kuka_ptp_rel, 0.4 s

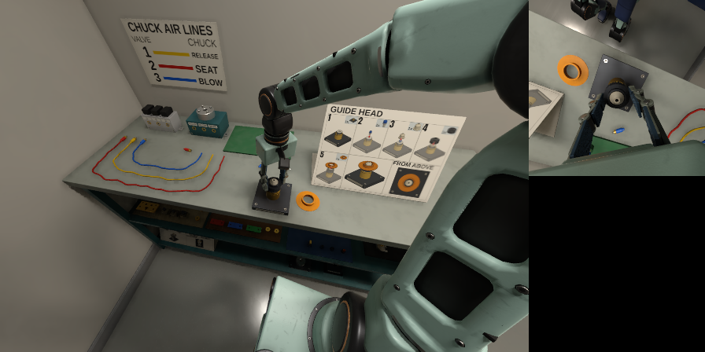R joints 4 17 50 113 -17 56 -172, 356 259 101, 1 0 -100, -72 69 -1, 53. Torso joints 315. Base. Camera -7 162 567, 61 22 -76, 34 -94 0

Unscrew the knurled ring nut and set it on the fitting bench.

PTP_REL {A1 -3.68, A2 -2.86, A3 -5.07, A4 -1.55, A5 4.19, A6 1.96, A7 25.02}
GRIP(38.8)
